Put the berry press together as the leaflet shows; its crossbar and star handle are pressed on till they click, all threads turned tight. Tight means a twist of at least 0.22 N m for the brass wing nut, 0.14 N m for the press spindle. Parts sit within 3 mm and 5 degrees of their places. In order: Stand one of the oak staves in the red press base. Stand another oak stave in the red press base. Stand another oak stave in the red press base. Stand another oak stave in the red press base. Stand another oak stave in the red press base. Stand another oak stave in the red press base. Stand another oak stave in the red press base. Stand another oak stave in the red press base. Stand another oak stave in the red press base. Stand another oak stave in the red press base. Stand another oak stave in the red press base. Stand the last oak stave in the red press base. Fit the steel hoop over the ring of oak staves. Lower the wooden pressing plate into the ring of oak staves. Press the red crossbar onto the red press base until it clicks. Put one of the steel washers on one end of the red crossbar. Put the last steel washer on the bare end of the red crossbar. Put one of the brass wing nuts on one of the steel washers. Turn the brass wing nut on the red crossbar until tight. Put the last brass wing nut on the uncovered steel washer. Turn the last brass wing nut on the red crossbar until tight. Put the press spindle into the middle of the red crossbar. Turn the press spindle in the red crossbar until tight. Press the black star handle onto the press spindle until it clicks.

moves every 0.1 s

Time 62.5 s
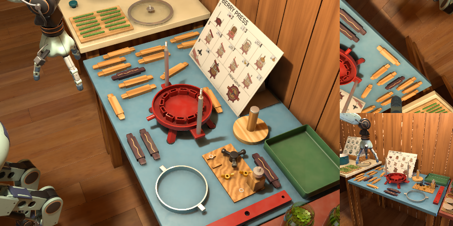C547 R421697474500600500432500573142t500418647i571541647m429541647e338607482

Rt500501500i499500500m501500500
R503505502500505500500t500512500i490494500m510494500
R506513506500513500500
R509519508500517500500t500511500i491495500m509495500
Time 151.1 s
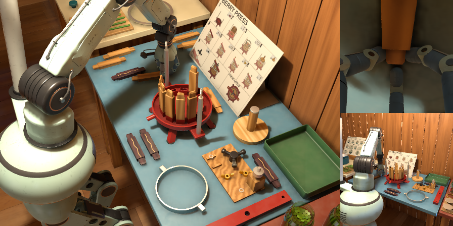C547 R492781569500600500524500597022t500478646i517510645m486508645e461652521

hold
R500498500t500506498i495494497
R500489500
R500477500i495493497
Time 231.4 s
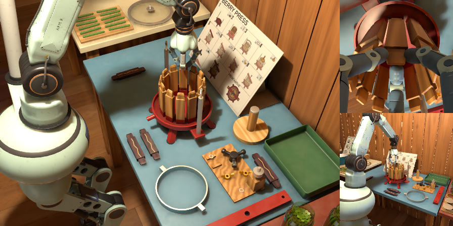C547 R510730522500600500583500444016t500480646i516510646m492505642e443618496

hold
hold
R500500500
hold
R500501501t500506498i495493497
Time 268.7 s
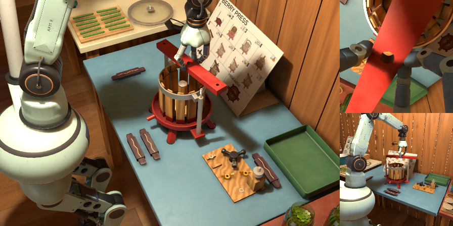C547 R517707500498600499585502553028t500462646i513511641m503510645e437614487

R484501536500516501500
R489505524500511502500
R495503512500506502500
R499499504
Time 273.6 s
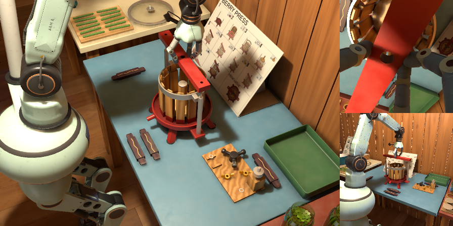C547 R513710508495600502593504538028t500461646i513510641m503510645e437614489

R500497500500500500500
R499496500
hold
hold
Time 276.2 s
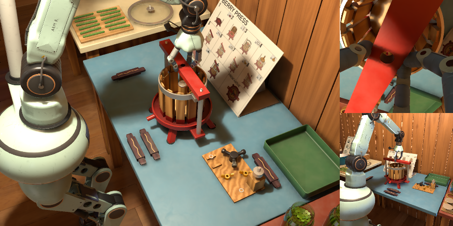C547 R513720508495600502593504538028t500461646i512510641m503510645e440616490

R499507500
R499506500
R499508500
R499512500
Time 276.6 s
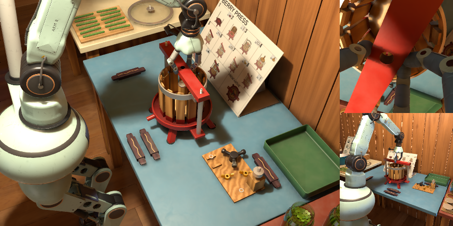C547 R513722508496600502593503538028t500461646i512510641m503510644e441616491

R499514500
R499514500m529472460
R499513500500500500500
hold
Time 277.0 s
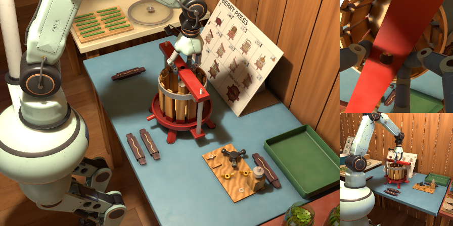C547 R513722508495600502593504537028t500461646i513510641m504510644e442617491

hold
R500506500
R499499500
R499495500
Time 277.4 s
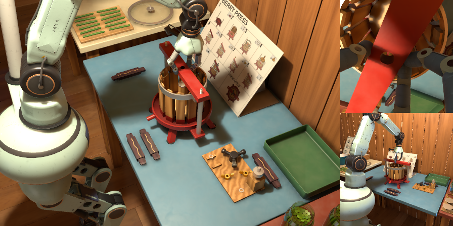C547 R513722508495600502593504537028t500462646i513511641m504510644e441616491

R500493500
R500492500
R500491500
hold
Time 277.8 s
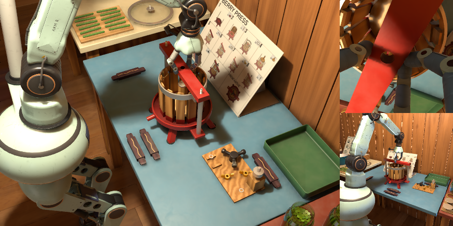C547 R513722508496600502593504537028t500462646i513511641m504510644e441616491

hold
R500496500t500534488i482486487m526476469
Rt500515498i493493499m510486490
Rt500492505i525511511m474508508
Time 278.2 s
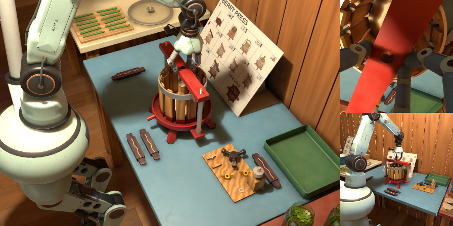C547 R513722508496600502593503537029t500461647i513511642m504511644e441616490

Rt500465503i550526508m443526507
R499498500t500460499m437528505
R499501500500500500500i534519497m447523497
Rt500485496i520511494m469512493
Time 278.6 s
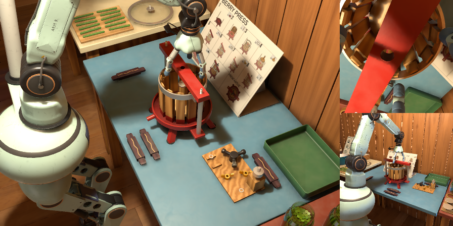C547 R513721508496600502593503537124t500423649i560535651m446535652e440616490

Rm483506495
Rt500497499
hold
hold
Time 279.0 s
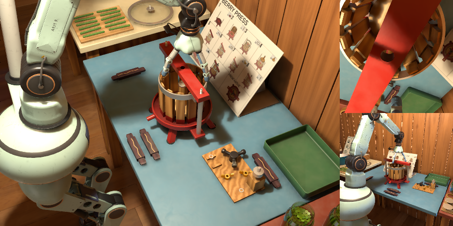C547 R513721508496600502593503537142t500418647i571541647m429541647e440616490

R507493486t500513500i490494500m510494500
R515487471t500513500
R519490462t500511499i490495499
R521495459500499499500t500507499i491495499m507495499
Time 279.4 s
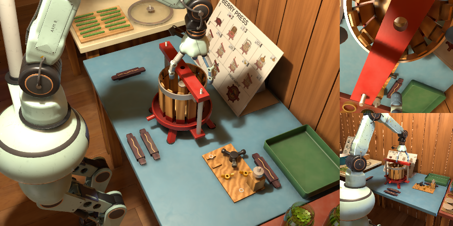C547 R518717497496600502593503538125t500430647i561535647m439535647e442616488

R522497459t500506500i490495500m508495499
R522497459499500499500t500506500i489494500m509495499
R522498458t500506500i489494500m510495500
R522502459t500507500i490494500m511494500
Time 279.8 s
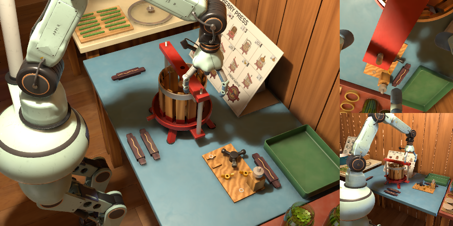C547 R528716479497600502592502538104t500437647i549529646m448530646e449620482

R520513463499500499500t500507500i490494500m511494500
R518524466t500508500i490494497m510494500
R517531469t500508500i490494493m510494495
R516533472499499499500t500508500i490494490m510494492
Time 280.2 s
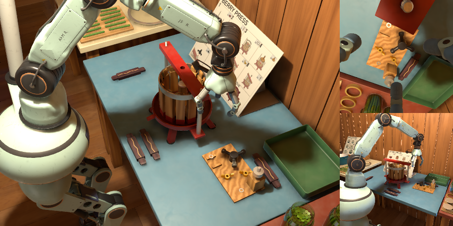C547 R536725464497600502592502538078t500447647i537521644m461523646e459627476

R516535472t500508500i489493489m512493487
R515534472499500499500t500512495i490494492m510494490
R515534472t500512492i490494496m510494494
R515534472t500512489i492495499m509495498
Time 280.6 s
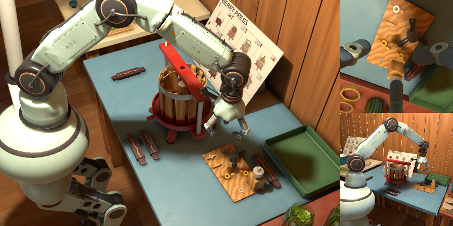C547 R543740451498600501592501539050t500460643i524514633m474515633e469637470

R515534472499500499500t500512490i495497499m505497499
R515534472t500510493i495498499m505497499
R515535472t500508497m504498500
R516535472500500498500t500505499i498499500
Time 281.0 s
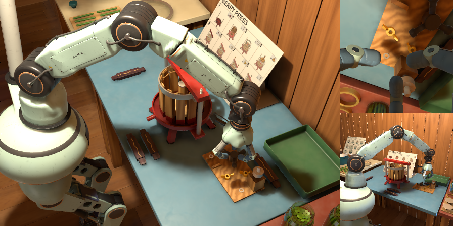C547 R550756439498600501592501539031t500473633i518511632m481511633e478650462

R515536472t500505500m502499500
R514535474t500504500
R512535476499500499500t500504499i498499499m502499498
R510532481t500506497i494496496m507496496
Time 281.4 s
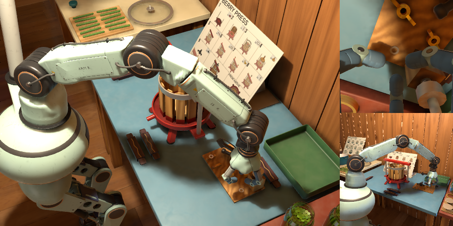C547 R555769429499600501592500539026t500477633i518510633m483510633e485666455

R506519489t500501499i498499499m502498499
R502506497t500504498i494497497m505497497
Rt500499502i503502502m496502502
hold
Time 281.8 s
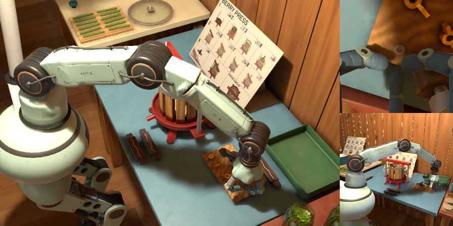C547 R557776425500600500592500539017t500481631i513508630m487507630e486671453

hold
hold
R501500500
hold
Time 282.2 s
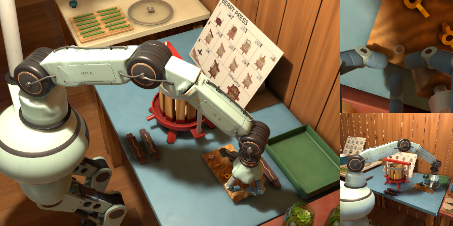C547 R558776425500600500592500539023t500480633i517510632m483510632e486671453

hold
hold
R499507500
R498514500
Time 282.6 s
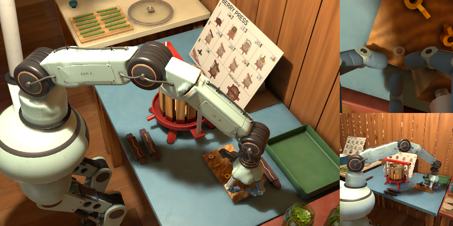C547 R557778425500600500592500539024t500480633i517510632m483510632e487672453

R498515501
R499512501
R500509500
R500507500
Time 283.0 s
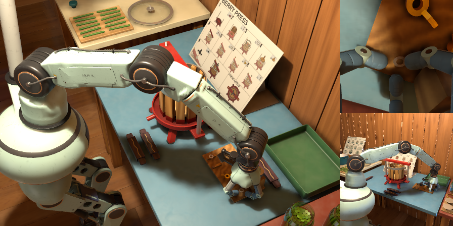C547 R557783425500600500592500539024t500480633i517510632m483510632e487675452

R500504500
hold
hold
Rt500505500i496498500m504498500
hold
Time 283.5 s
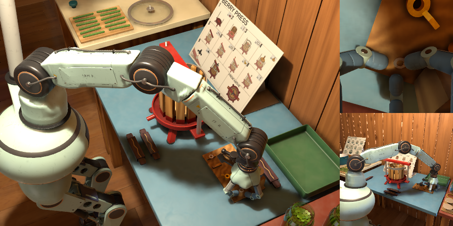C547 R557784425500600500592500539020t500482632i515509632m484509632e488675452

hold
Rt500504501i496498501m504498501
Ri497498501m504498501
Rt500503501i496497501
